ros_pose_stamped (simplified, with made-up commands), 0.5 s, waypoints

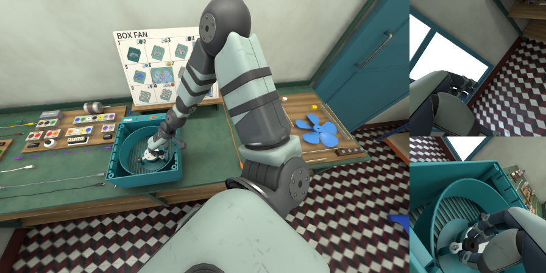R 429 -90 94, 0 1 -100, 42 91 1, 19, tips 13 23 104, 20 54 105, 6 55 105, -8 36 47. L 141 589 169, 0 0 -100, -63 -78 0, 81, tips 13 10 103, 18 -89 104, 3 -89 105, -11 -90 102. Base. Head -43 57. Camera 105 -46 638, 40 -37 -84, -68 -74 0
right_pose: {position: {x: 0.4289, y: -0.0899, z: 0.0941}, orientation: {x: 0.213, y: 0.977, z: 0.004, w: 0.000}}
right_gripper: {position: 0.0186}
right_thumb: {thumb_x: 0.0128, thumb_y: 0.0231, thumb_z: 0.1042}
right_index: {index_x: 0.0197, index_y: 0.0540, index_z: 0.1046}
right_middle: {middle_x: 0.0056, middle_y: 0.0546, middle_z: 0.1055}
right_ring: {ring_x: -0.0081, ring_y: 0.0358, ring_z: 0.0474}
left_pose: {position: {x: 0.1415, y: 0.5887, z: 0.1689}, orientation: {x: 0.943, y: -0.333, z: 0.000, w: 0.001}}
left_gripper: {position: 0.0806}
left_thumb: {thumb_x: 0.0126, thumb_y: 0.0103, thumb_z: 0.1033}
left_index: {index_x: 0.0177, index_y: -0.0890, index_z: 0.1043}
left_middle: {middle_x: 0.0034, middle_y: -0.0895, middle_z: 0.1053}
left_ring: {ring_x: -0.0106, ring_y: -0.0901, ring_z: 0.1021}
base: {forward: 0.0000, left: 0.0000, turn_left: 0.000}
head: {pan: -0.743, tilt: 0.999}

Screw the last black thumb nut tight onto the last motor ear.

right_pose: {position: {x: 0.4282, y: -0.0899, z: 0.0858}, orientation: {x: 0.217, y: 0.976, z: 0.000, w: 0.000}}
right_gripper: {position: 0.0036}
right_thumb: {thumb_x: 0.0129, thumb_y: 0.0333, thumb_z: 0.1017}
right_index: {index_x: 0.0196, index_y: 0.0501, index_z: 0.1040}
right_middle: {middle_x: 0.0046, middle_y: 0.0488, middle_z: 0.1035}
right_ring: {ring_x: -0.0081, ring_y: 0.0351, ring_z: 0.0478}
left_pose: {position: {x: 0.1407, y: 0.5888, z: 0.1689}, orientation: {x: 0.942, y: -0.334, z: 0.001, w: 0.001}}
base: {forward: -0.0002, left: -0.0004, turn_left: 0.000}
